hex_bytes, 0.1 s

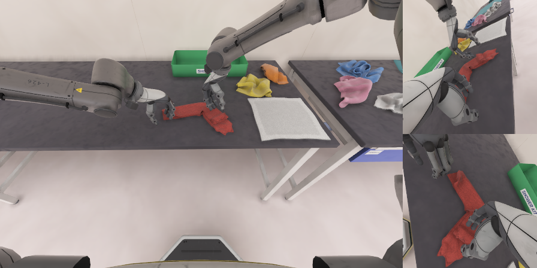R 63 398 495, 30 89 -35, -56 46 69, 44, tips 14 20 134, 25 81 136, 7 81 135, -11 81 131. L -149 408 435, 1 100 0, -74 0 -67, 40, tips 14 -23 134, 25 -79 135, 6 -79 135, -11 -79 132. Base. Head 0 49. Camera 481, 0 75 66, 100 0 0

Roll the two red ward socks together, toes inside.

8027DE8027477FB8019258008008008008008008008008008008008008008008008008008009D3800800800800800800800800800800800800800800800800800
